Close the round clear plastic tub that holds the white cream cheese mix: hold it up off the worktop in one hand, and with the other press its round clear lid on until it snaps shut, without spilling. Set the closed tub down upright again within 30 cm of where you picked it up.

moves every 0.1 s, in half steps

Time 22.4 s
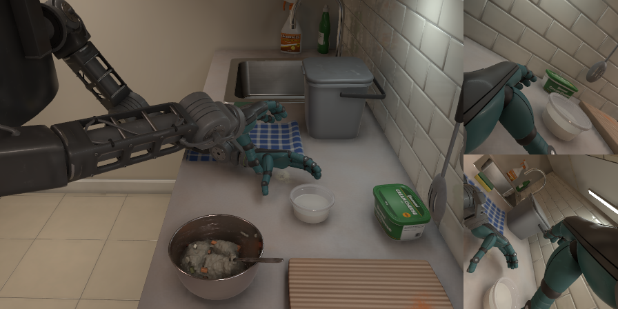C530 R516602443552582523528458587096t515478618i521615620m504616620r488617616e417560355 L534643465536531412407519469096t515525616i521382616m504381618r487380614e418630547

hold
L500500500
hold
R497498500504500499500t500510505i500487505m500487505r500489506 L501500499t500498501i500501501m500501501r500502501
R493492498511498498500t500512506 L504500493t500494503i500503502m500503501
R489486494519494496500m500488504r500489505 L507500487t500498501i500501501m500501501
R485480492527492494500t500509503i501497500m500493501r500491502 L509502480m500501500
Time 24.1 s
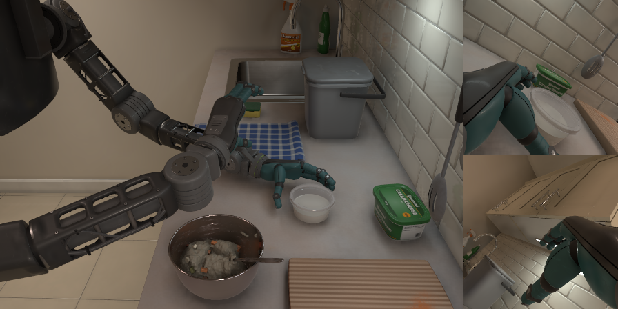C530 R506585439554537576504409541085t515499626i521599626m504599625r488600622e399602359 L541644452535531412407519469096t515523617i521383618m504383619r487382614e425624534

R485478492534492493500t500495499i500501499m500501500e490568548 L508502485
R485478492534490493500i500499500e493566554 L508502485
R485476492533490491500e494562558 L508502485
R483476494533492491500e495558562 L508502485
R485480495530492494500e497548558 L506500486
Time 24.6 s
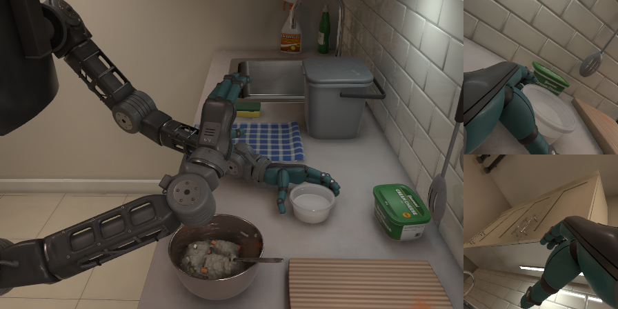C530 R501578437549507587494401511091t515494625i521600625m504600625r488600622e397619373 L542644448535531412407519469096t515523617i521383618m504383619r487382614e427621529

R489486497523494495500e500536547 L503502489
R494490497516496496500e502522531 L502502493
hold
hold
hold
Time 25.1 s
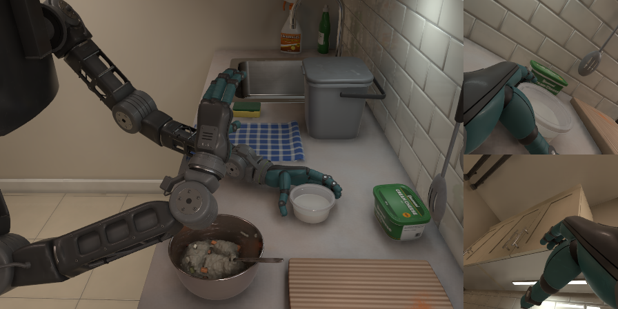C530 R499575436546495588491400498091t515494625i521600625m504600625r488600622e397624380 L543644446535531412407519469096t515523617i521383618m504383619r487382614e427620527

Lt500497502i500506504m500504503r500503503
Lt500495503
Li500507504m500505503r500504503
Li500508504m500505503r500506503
Li500507504m500505503r500506503
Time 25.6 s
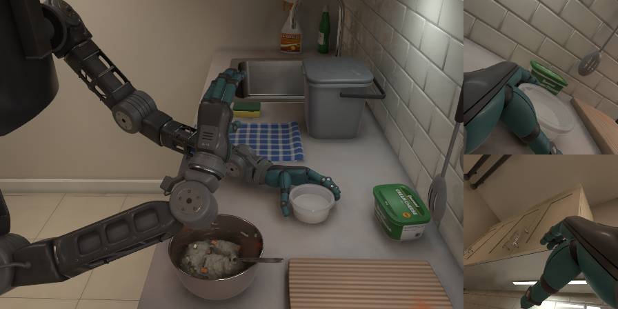C530 R499575436546495588492400499091t515494625i521600625m504600625r488600622e397624380 L543644446535531412407519469096t515518620i521391623m504389623r487388619e427620527

Li500502501m500505503r500505503
Lt500496503i500499499m500505502r500504502
Lt500495503m500505501r500504502
Lt500495502m500505500r500505501
Lt500494502m500505500
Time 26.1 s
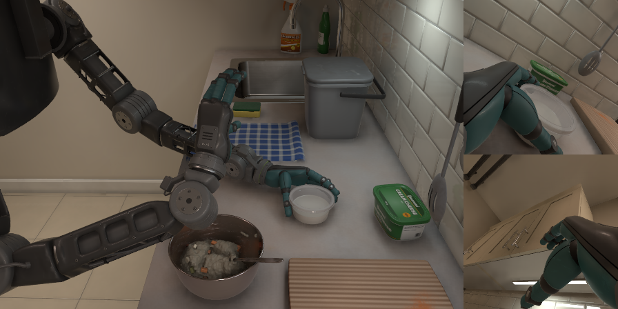C530 R499575436546495588492400499091t515494625i521600625m504600625r488600622e397624380 L543644446535531412407519469096t515514622i521392623m504397625r488395622e427620527

Lt500498501i500499500m500505500r500505500
Lm500506500r500505500
Lm500505500r500505500
Lm500505500r500505500
Lm500505500r500505500
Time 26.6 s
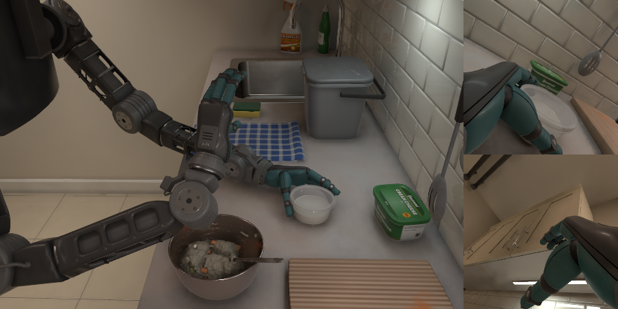C530 R499575436546495588492400499091t515494625i521600625m504600625r488600622e397624380 L543644446535531412407519469096t515512623i521391623m504404625r488403622e427620527

Lm500505500r500505500
Lm500505500r500505500
Lm500505500r500505500
Lt500497501i500503501m500501500r500498500
Lt500492502i500506502m500501500
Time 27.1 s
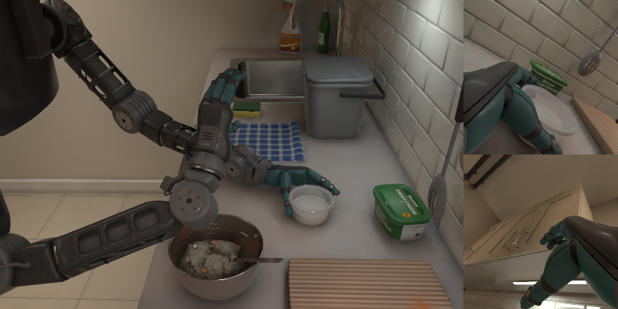C530 R499575436546495588492400499091t515494625i521600625m504600625r488600622e397624380 L543644446535531412407519469096t515512623i521392623m504408625r488407622e427620527

hold
Lm500502500r500499500
Lt500494502i500506502m500506500r500503500
hold
Lm500506500
